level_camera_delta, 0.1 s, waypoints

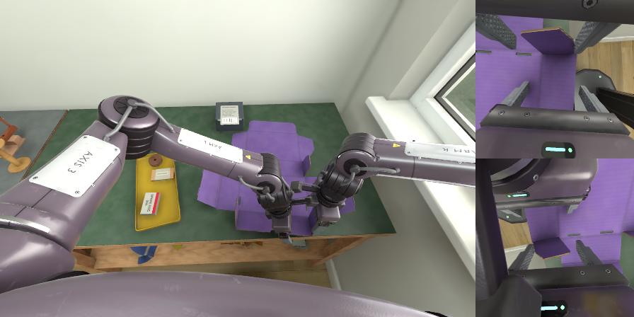R 234 611 229, 0 100 -2, 10 2 99, 84. L 160 655 217, 35 94 -3, -12 1 -99, 101. Base. Head 6 54. Camera 672, 0 81 58, 100 0 0

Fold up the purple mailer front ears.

R502487533502502500497 L498516493491501503499 B500500500 E497501
